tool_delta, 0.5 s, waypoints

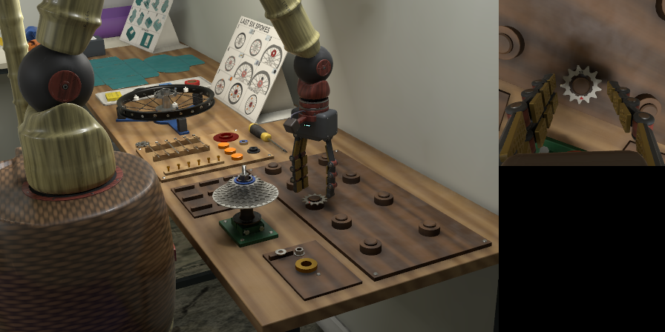R 112 626 1386, -1 100 -1, 78 0 -63, 66. Camera 1487, -2 38 92, 100 6 0

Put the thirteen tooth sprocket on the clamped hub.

R499499519500501500500
